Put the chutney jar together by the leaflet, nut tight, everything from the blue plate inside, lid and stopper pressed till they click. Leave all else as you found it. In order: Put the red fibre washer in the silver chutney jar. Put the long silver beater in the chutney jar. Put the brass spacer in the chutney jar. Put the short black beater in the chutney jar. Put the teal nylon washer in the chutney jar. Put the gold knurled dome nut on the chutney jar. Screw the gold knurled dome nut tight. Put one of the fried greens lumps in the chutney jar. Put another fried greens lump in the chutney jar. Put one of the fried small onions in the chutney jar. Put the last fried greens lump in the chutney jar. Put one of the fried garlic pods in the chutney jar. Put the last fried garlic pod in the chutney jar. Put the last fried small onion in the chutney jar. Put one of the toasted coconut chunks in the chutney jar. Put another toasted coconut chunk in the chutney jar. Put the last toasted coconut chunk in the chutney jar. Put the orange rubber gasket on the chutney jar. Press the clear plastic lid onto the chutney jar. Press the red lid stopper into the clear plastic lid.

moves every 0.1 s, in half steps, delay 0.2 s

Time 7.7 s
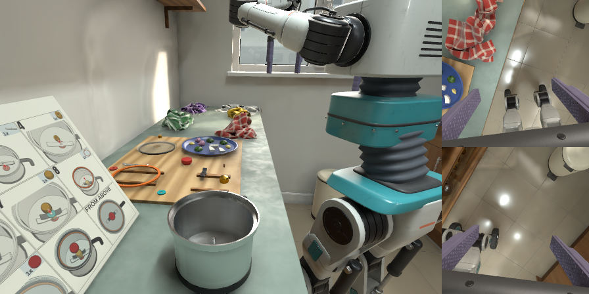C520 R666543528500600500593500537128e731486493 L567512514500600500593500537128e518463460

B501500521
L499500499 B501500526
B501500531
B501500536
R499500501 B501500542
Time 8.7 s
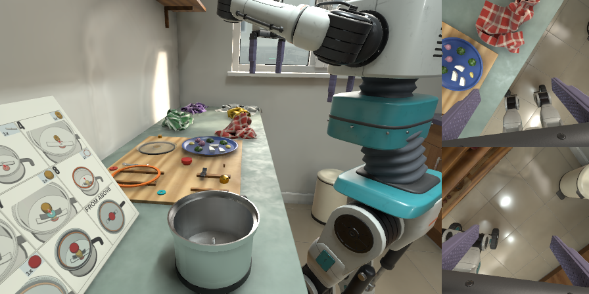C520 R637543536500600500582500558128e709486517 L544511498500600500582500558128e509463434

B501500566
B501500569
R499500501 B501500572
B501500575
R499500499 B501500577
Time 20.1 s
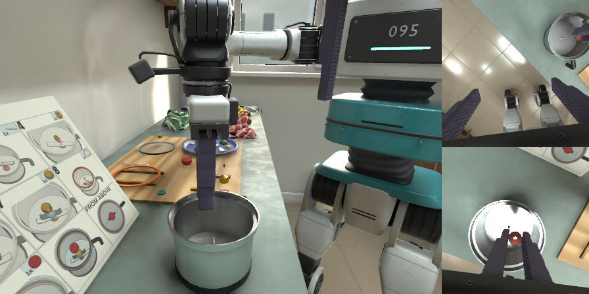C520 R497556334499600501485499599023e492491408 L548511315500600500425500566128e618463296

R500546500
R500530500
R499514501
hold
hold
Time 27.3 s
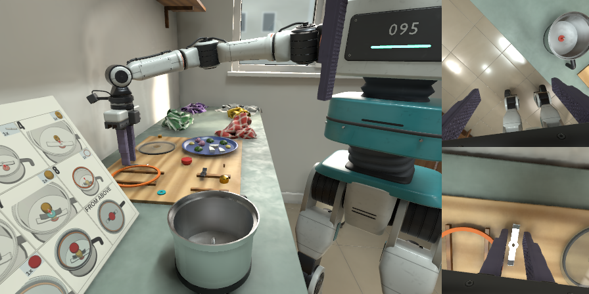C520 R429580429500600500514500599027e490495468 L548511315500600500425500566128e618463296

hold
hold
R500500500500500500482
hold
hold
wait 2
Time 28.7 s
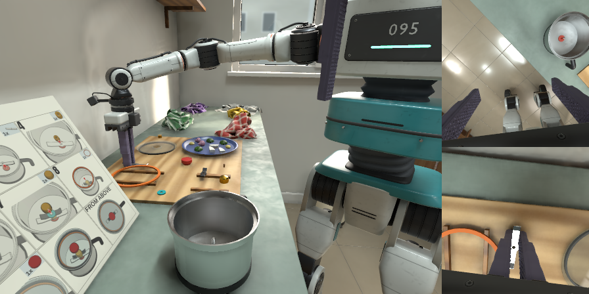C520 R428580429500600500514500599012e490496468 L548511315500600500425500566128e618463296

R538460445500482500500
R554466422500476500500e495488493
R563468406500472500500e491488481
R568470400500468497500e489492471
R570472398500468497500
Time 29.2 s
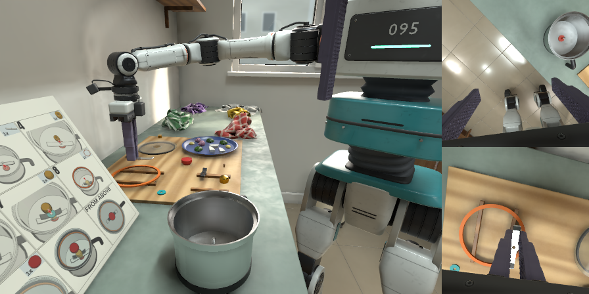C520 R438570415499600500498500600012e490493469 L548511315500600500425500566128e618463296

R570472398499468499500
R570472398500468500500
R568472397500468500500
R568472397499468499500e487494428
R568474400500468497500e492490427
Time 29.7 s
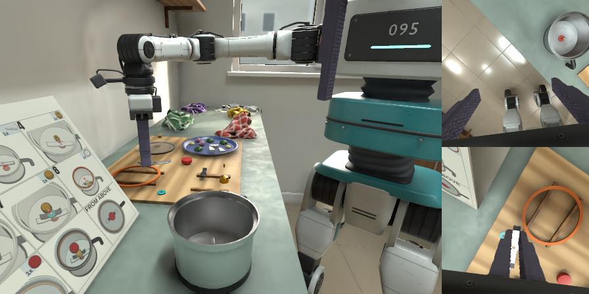C520 R457562387499600500468499595012e487492458 L548511315500600500425500566128e618463296

R568474400500468500500e494488415
R568476397500468500500
R570478396499468499500
R568482397499468499500
R568484397499468501500
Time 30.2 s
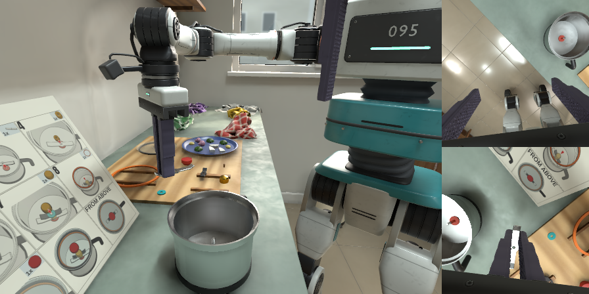C520 R476555358500600501440499580012e485489435 L548511315500600500425500566128e618464296

R568488400499470501500e528490403
R559500413499474499500e531494417
R546516433499480499500
R525538461499488501500
R511550483499494501500
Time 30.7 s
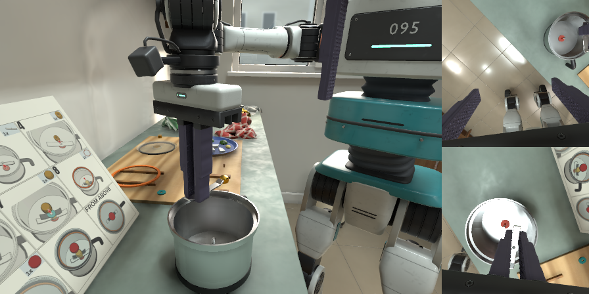C520 R494552332500600501420500561012e492488409 L548511315500600500425500566128e618463296

R503556494
R499554499
R500542500
R500526500
R501512501
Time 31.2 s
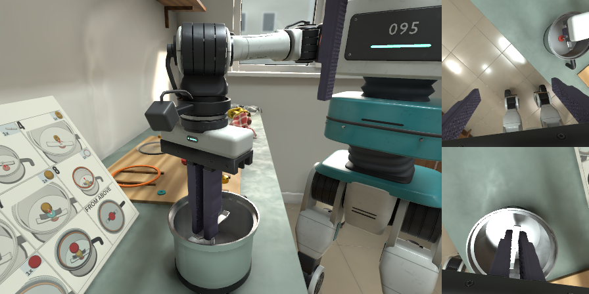C520 R497566328500600500418500557012e495494403 L548511315500600500425500566128e618463296

hold
R500500500
hold
R500500500
R500502500
R500506497
R500508497
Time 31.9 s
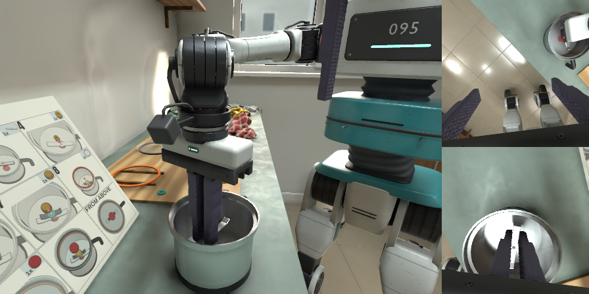C520 R497569328500600500418500557012e495496403 L548511315500600500425500566128e618463296

R500508500
R500506500
R500506500
R500508500
R500508500
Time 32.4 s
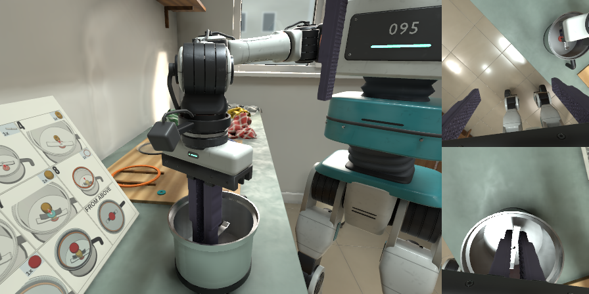C520 R497571328500600500418500557012e495497403 L548511315500600500425500566128e618463296

R500510500
R500510500
R500510500
R500510500
R500510500
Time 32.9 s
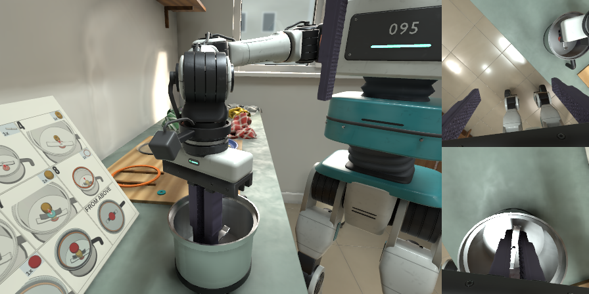C520 R497573328500600500418500557012e495499403 L548511315500600500425500566128e618463296

R497512500
R497510500
R499510501e499498504
R499510501e499498504
R497510500e501502499
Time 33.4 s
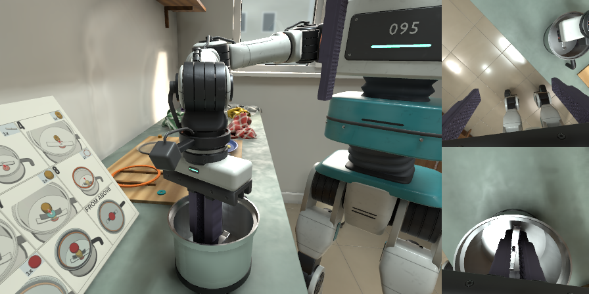C520 R497576328500600500418500557012e496500402 L548511315500600500425500566128e618463296

R497510500500500500500
R497508500
R499504501
hold
hold
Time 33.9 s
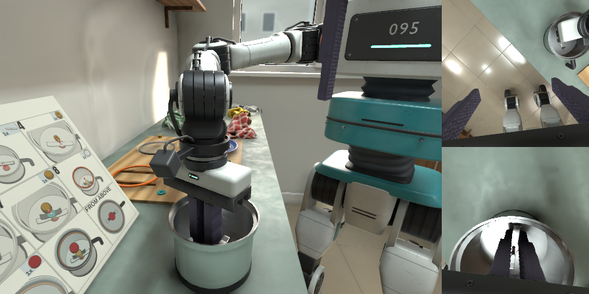C520 R497578328500600500418501558012e496500402 L548511315500600500425500566128e618463296

hold
R499500501500500500510
hold
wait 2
R501492499
R501478499
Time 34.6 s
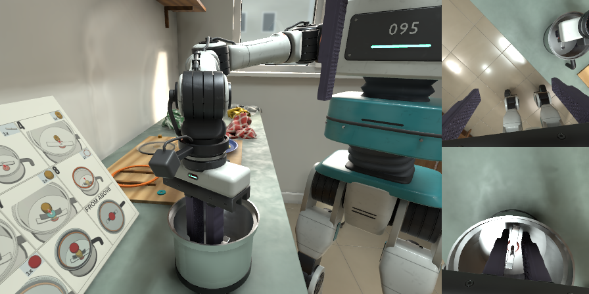C520 R496578328500600500418500558022e496501403 L548511315500600500425500566128e618463296

R501452499
R501426499
R500414506
R495416517501500501500e489456512
R485434543501500501507e479460538
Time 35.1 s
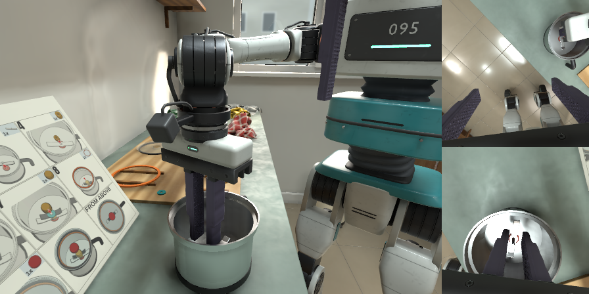C520 R497566328500600499418500558022e495496403 L548511315500600500425500566128e618463296

R474462575
R465488599
R460502613
R458510619
R458512622
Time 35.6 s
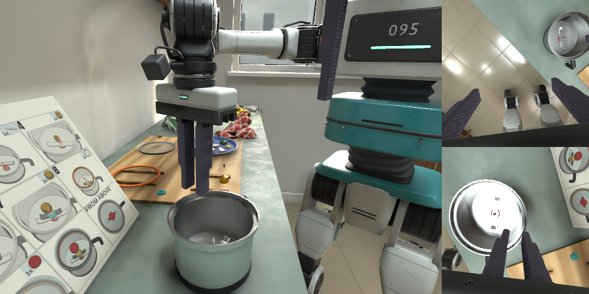C520 R490554346499600499418499558029e488489419 L548511315500600500425500566128e618463296

R458514622
R458516622e508500614
R459518620e517494608
R459516620
R456516620
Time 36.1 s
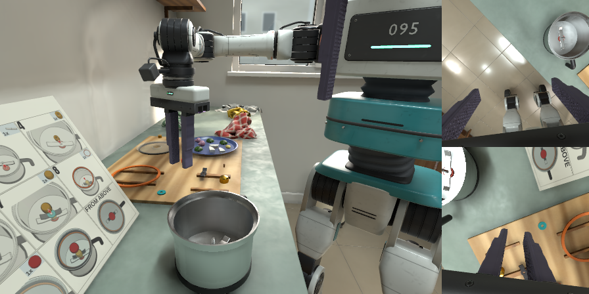C520 R478557380499600499418500557029e486490452 L548511315500600500425500566128e618463296

R456516620501500499500
R458514619
R459514620
R458516619
R458516619
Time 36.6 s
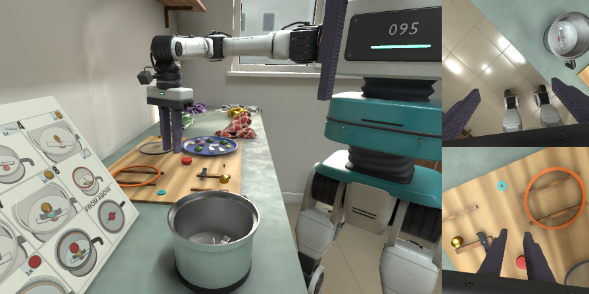C520 R467562413500600499418500557029e496489480 L548511315500600500425500566128e618463296

R456514620
R458514622
R459516620e535496535
R458516619e531498529
R456514620e522500520
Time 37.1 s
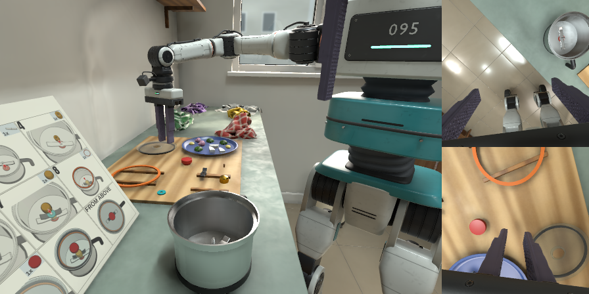C520 R455566447500600500418500557029e509487496 L548511315500600500425500566128e618463296

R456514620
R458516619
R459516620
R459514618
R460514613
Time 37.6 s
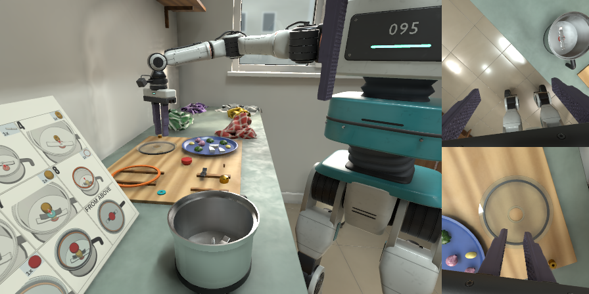C520 R443570480500600499418501557029e514486501 L548511315500600500425500566128e618463296

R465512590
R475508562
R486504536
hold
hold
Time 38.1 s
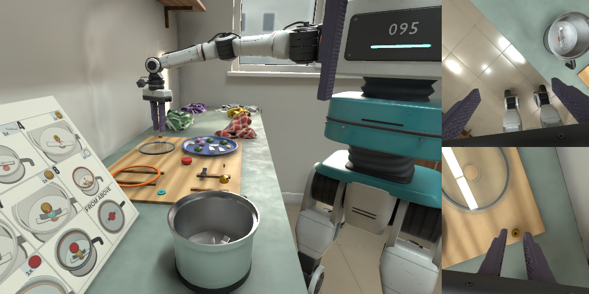C520 R435573504500600499418501558029e508488495 L548511315500600500425500566128e618463296

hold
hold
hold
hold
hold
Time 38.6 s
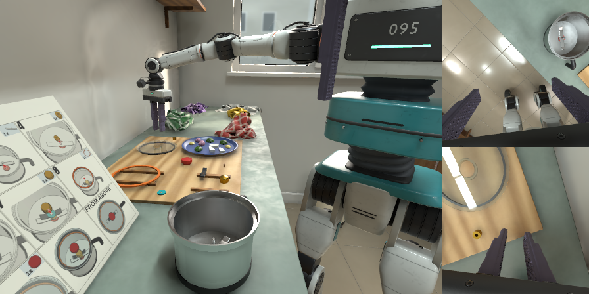C520 R434573505500600500418500557029e507488495 L548511315500600500425500566128e618463296

R510500495
R522502491
R543500483
R560500477e560492550
R566500474500500500500
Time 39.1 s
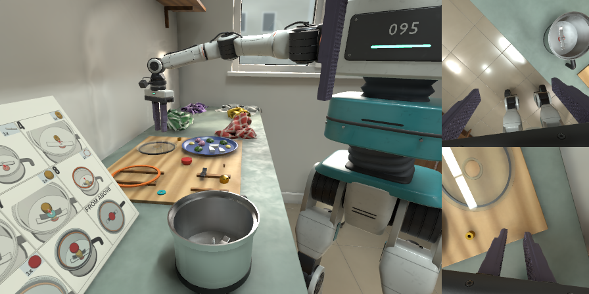C520 R438573504500600500418500557029e510487497 L548511315500600500425500566128e618463296

R563500474
R549500480
R532500486
R515500492
hold
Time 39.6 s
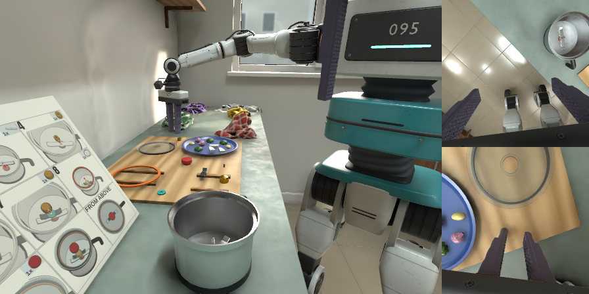C520 R453573498499600501418499557029e524484508 L548511315500600500425500566128e618463296

hold
hold
R507508498
R511518497
R514526497
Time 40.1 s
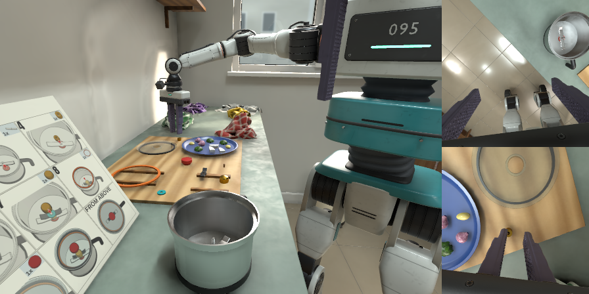C520 R455573497500600500418499557029e526484508 L548511315500600500425500566128e618463296

R513530495
R507526498
R501516499
R500506500
R500502500
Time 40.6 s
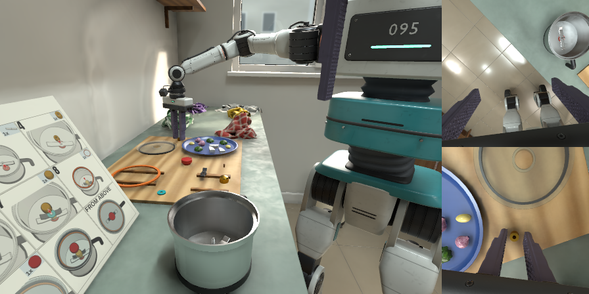C520 R457580496500600500418500557029e526484509 L548511315500600500425500566128e618463296

R500500500500500500482
hold
hold
hold
hold
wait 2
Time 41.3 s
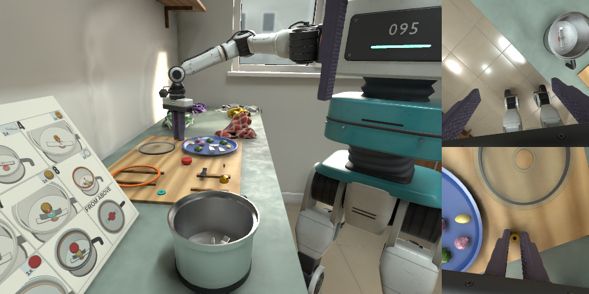C520 R457581496500600500418500557014e526484509 L548511315500600500425500566128e618463296

R500500500500500500496
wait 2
R500492500
R501480499
R505468486499500499500
R509462464
R516466433
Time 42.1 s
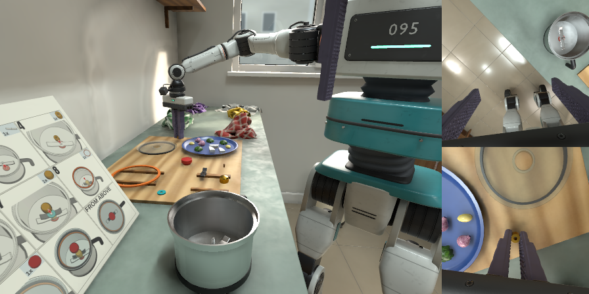C520 R458578496500600500418500557014e527484509 L548511315500600500425500566128e618463296

R525474406
R530480389e487502493
R530482380e480506489
R531484379e467510483
R532484380e459510476
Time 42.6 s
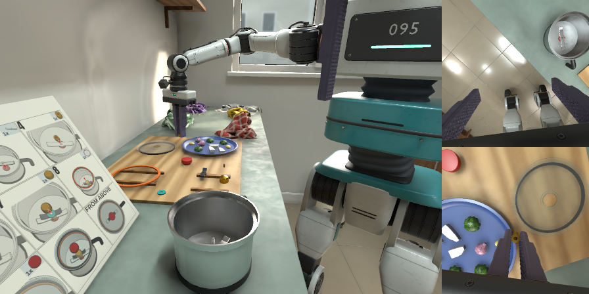C520 R463570472500600500418500557014e527482509 L548511315500600500425500566128e618463296

R531482379e451508468
R534486378e446518464
R529482377
R531482379
R531484379
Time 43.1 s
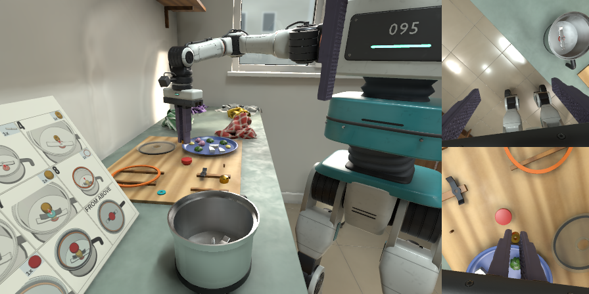C520 R472565439500600500418500557014e515485502 L548511315500600500425500566128e618463296

R531484379
R532484380
R530482380
R530482380
R531484379
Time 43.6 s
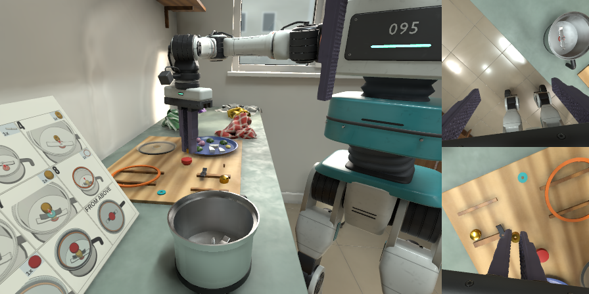C520 R481560405500600500418500557014e497489482 L548511315500600500425500566128e618463296

R531484379
R531482379e476500379
R531484379e486492380
R531486379
R531486379
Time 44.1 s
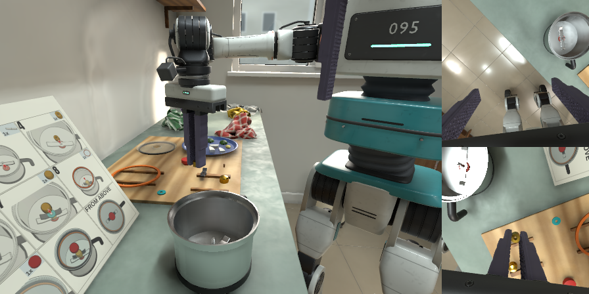C520 R489555371501600501418500557014e486492450 L548511315500600500425500566128e618463296

R530488380
R528498390
R525508403
R516526433
R507544463
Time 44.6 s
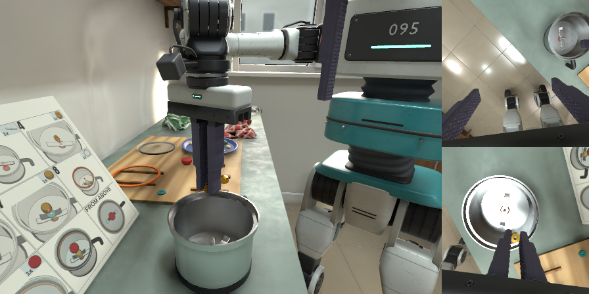C520 R498553339501600501418500557014e489491416 L548511315500600500425500566128e618463296

R501554484e507518487
R500554497
R499542501
R499526501
R499512501
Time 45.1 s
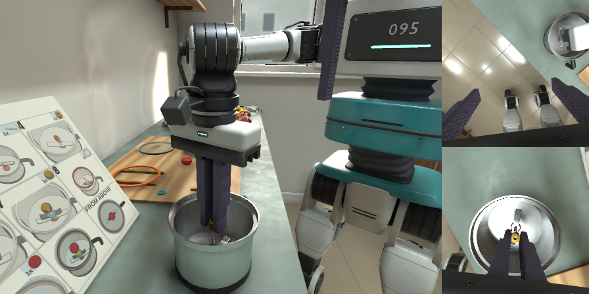C520 R500565332501600500418500557014e493496407 L548511315500600500425500566128e618463296

hold
R500500500
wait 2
R500504500
R500506500501500501500
R500508500
R500508500
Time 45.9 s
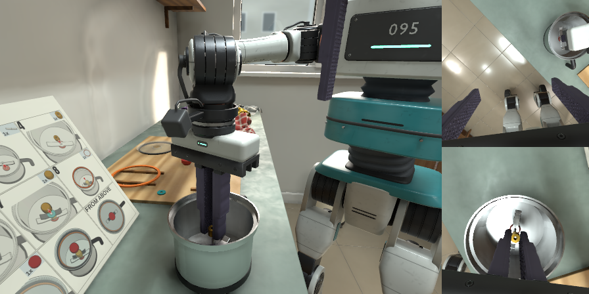C520 R500568332500600500418501557014e493498407 L548511315500600500425500566128e618463296

R500508500
R500508500
R500508500
R500510500
R500514500
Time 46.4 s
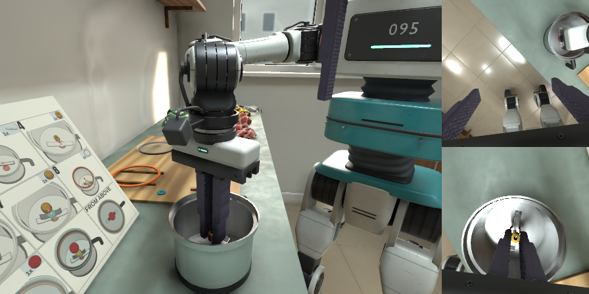C520 R500570332500600500418500557014e493499407 L548511315500600500425500566128e618463296

R500512500
R500508500
R500510500
R499512499
R500512500
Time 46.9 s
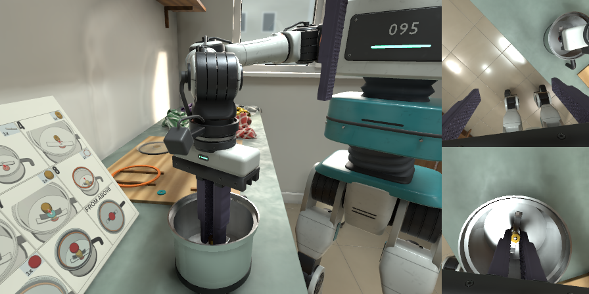C520 R500573332500600500418500557014e494500406 L548511315500600500425500566128e618463296

R499510501
R499510501
R500510500
R500510500
hold
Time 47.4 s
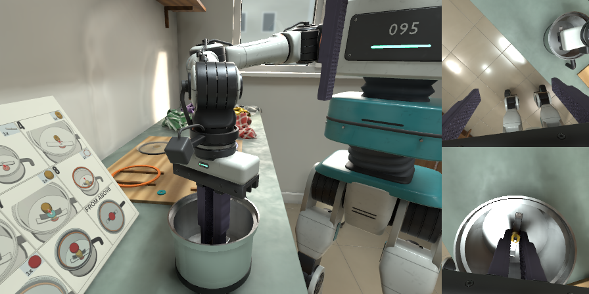C520 R500576332500600500418500557014e494502407 L548511315500600500425500566128e618463296

hold
R499500499500500500510
hold
hold
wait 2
R500500500
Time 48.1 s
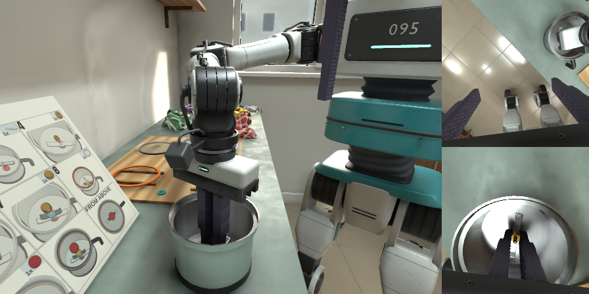C520 R500577332500600501418500557020e494502406 L548511315500600500425500566128e618463296

R501498501
R501486501
R500470500
R500444500
R500424503e493460502
R498418511500498500500
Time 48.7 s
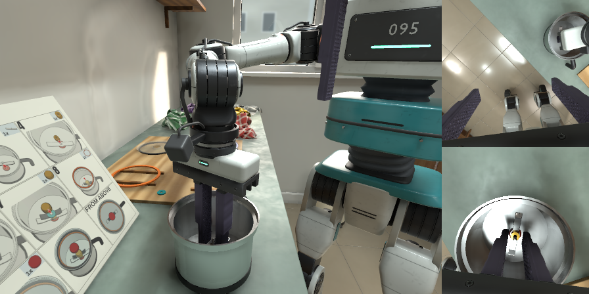C520 R500574332500600500418500557024e494501407 L548511315500600500425500566128e618463296

R498426526499496499507
R494450554499490499500
R489474582501484499500
R485494604501482499500
R484510614501480499500
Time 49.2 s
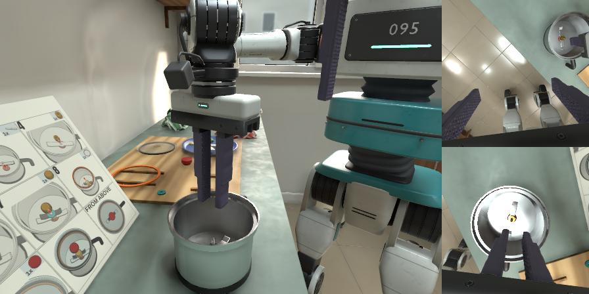C520 R499555338500600499416500554024e490492414 L548511315500600500425500566128e618463296

R486522618501478499500e487500614
R486530618501478499500
R484538617503478500500
R484542614503478500500
R486542612501478499500
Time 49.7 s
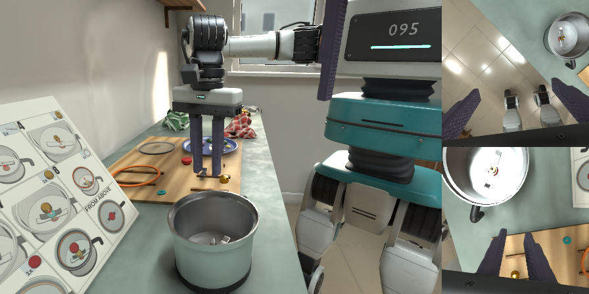C520 R495558369500600499407500537031e485492445 L548511315500600500425500566128e618463296

R486542612501478499500
R486540607501478499500
R488536595500482500500
R491526571501486501500
R495516544503492500500
